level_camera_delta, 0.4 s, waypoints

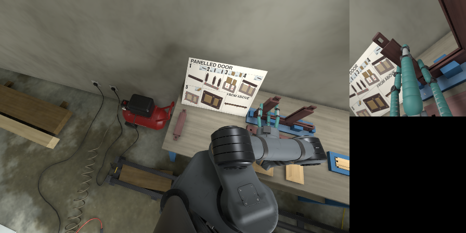R 523 748 385, 28 0 96, 96 0 -28, 64. Base. Camera 1714, 0 91 41, 100 0 0

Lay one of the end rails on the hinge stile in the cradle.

R500510500500500500486
